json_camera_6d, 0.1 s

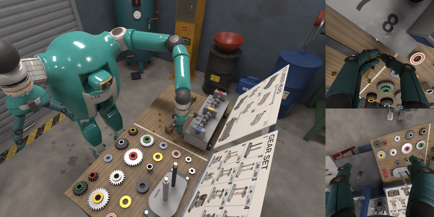R -340 60 542, 0 72 70, 69 -51 52, 126, tips 0 -75 146, 12 74 147, -12 74 147. L 86 117 970, -1 72 70, 0 70 -72, 1, tips 0 10 145, 12 -10 146, -12 -8 146. Base. Camera 1629, 1 -72 -70
{"right": {"position": [-0.340, 0.060, 0.542], "rotation": [-0.728, -0.480, 0.489, 0.686, -0.506, 0.523], "gripper": 0.126, "thumb": [0.000, -0.075, 0.146], "index": [0.012, 0.074, 0.147], "middle": [-0.012, 0.074, 0.147]}, "left": {"position": [0.086, 0.117, 0.970], "rotation": [1.000, 0.006, 0.011, 0.003, 0.697, -0.717], "gripper": 0.001, "thumb": [0.000, 0.010, 0.145], "index": [0.012, -0.010, 0.146], "middle": [-0.012, -0.008, 0.146]}, "base": [0.000, 0.000, 0.000]}

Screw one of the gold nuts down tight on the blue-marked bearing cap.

{"right": {"position": [-0.340, 0.060, 0.543], "rotation": [-0.728, -0.481, 0.488, 0.686, -0.506, 0.523], "gripper": 0.126, "thumb": [0.000, -0.075, 0.146], "index": [0.012, 0.074, 0.147], "middle": [-0.012, 0.074, 0.147]}, "left": {"position": [0.086, 0.087, 0.940], "rotation": [0.999, -0.019, 0.035, 0.038, 0.700, -0.713], "gripper": 0.000, "thumb": [0.000, 0.003, 0.141], "index": [0.012, -0.003, 0.144], "middle": [-0.012, -0.003, 0.144]}, "base": [0.000, 0.000, 0.000]}
